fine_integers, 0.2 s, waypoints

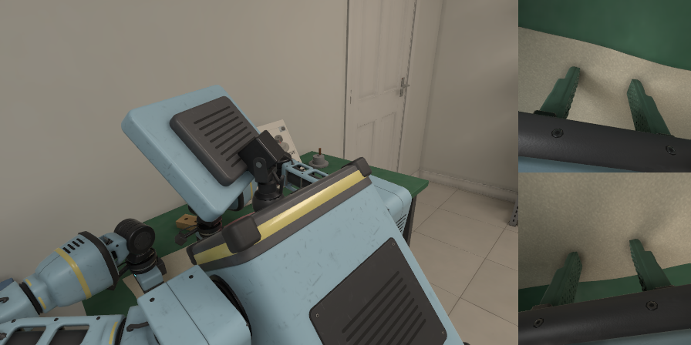R 381 37 813, 0 0 -100, 100 0 0, 55. L 385 228 813, 0 0 -100, 100 -2 0, 55. Base. Camera -248 339 1395, 72 -57 -40, -65 -76 -9
38127,3729,81339,22231,22158,-61,5503,38472,22846,81338,-22453,-21959,-74,5463,0,0,0

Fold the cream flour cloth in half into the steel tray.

38129,3730,80939,22238,22159,-87,5003,38481,22849,81137,-22439,-21946,60,4963,-1,-8,0
